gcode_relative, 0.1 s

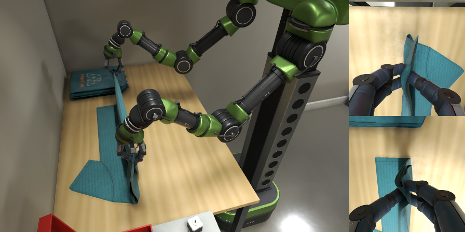R 716 -314 1054, 3 -1 -100, -99 -11 -3, 0, tips 0 -10 145, 12 4 146, -12 4 146. L 719 300 1053, 2 0 -100, 99 -10 2, 0, tips 0 7 145, 12 -10 147, -12 -10 145. Base. Camera 742 881 1716, -22 -74 -64, -96 28 1

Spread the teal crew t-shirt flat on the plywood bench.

T1 G91 G1 X-6.1 Y-0.2 Z-5.0 A0.2 B-0.2 C0.0 S0.0
T2 G91 G1 X-6.5 Y0.0 Z-4.4 A-0.1 B-0.3 C0.0 S0.0
